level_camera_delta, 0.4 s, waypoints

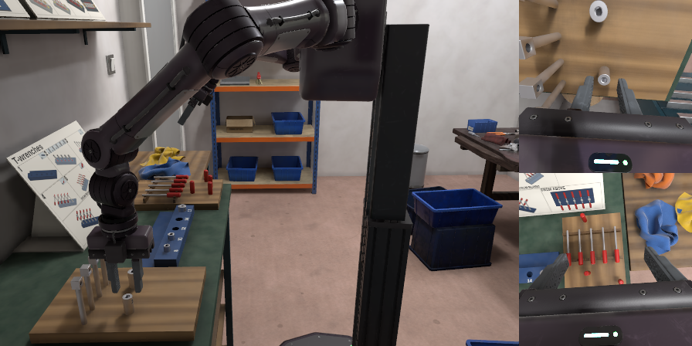R -257 293 1377, -57 82 -1, -2 -1 100, 110. L -263 480 683, 0 100 0, 100 0 2, 34. Base. Camera 568, 0 34 94, 100 1 0

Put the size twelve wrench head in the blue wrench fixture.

R500500501500500500500 L500503496500500500500 B500500500
